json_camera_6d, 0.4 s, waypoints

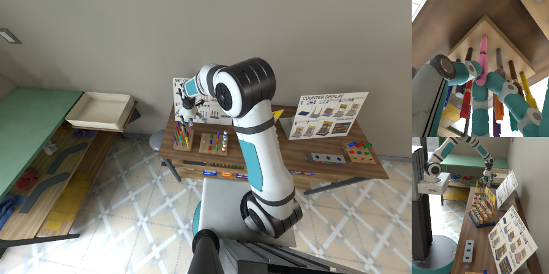R -104 -92 866, -8 50 86, -26 83 -50, 7, tips 0 -12 146, 96 -31 142, 7 9 146, -6 8 146, -99 -32 140. Base. Camera 843, 0 -51 -86
{"arm": {"position": [-0.104, -0.092, 0.866], "rotation": [0.962, 0.266, -0.060, -0.259, 0.826, -0.501], "gripper": 0.007, "thumb": [0.000, -0.012, 0.146], "index": [0.096, -0.031, 0.142], "middle": [0.007, 0.009, 0.146], "ring": [-0.006, 0.008, 0.146], "little": [-0.099, -0.032, 0.140]}, "base": [0.000, 0.000, 0.000]}

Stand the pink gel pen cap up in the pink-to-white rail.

{"arm": {"position": [-0.098, -0.110, 0.829], "rotation": [0.965, 0.254, -0.065, -0.252, 0.833, -0.493], "gripper": 0.000, "thumb": [0.000, -0.003, 0.140], "index": [0.090, -0.029, 0.145], "middle": [0.002, 0.002, 0.141], "ring": [-0.001, 0.001, 0.141], "little": [-0.094, -0.030, 0.143]}, "base": [0.000, 0.000, 0.000]}
